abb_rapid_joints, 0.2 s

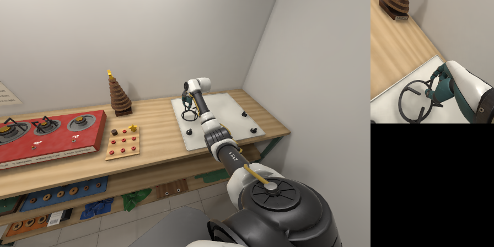R joints 49 30 65 30 -76 -13, 630 -472 101, 0 0 -100, 100 0 0, 17, tips 15 25 124, 16 70 125, 7 44 65, -10 41 58, -21 40 52. Torso joints 308. Base. Head -36 41. Camera 92 -54 611, 57 -43 -70, -58 -81 4
MoveAbsJ [49.2,29.6,64.5,30.0,-76.2,-12.8], vmax, fine, tool0;
g_MoveTo 16.8;
Set_thumb [15.2,25.3,124.1];
Set_index [15.7,70.1,125.3];
Set_middle [6.8,44.0,64.7];
Set_ring [-9.7,40.7,57.8];
Set_little [-21.3,40.3,52.2];
Set_torso [308.4];
Set_base [0.0,0.0,0.0];
Set_head [-35.5,41.4];

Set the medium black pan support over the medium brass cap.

MoveAbsJ [54.2,29.8,67.0,31.9,-84.0,-15.7], vmax, fine, tool0;
g_MoveTo 2.2;
Set_thumb [17.1,49.0,116.8];
Set_index [17.9,46.8,118.2];
Set_middle [6.8,44.0,63.8];
Set_ring [-9.6,41.2,57.3];
Set_little [-20.9,40.5,51.7];
